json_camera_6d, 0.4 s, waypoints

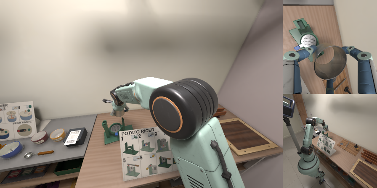R -167 114 700, -22 46 86, 59 -64 49, 74, tips 0 -48 147, 35 21 146, -40 23 147. Base. Camera 731, 0 -85 -53
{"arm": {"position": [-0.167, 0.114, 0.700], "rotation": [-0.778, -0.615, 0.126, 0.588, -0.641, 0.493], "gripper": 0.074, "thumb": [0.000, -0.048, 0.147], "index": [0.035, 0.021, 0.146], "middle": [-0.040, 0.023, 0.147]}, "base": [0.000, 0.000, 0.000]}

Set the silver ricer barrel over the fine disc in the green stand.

{"arm": {"position": [-0.208, 0.150, 0.687], "rotation": [-0.798, -0.596, 0.086, 0.548, -0.659, 0.515], "gripper": 0.060, "thumb": [0.000, -0.034, 0.145], "index": [0.021, 0.012, 0.142], "middle": [-0.023, 0.012, 0.143]}, "base": [0.000, 0.000, 0.000]}
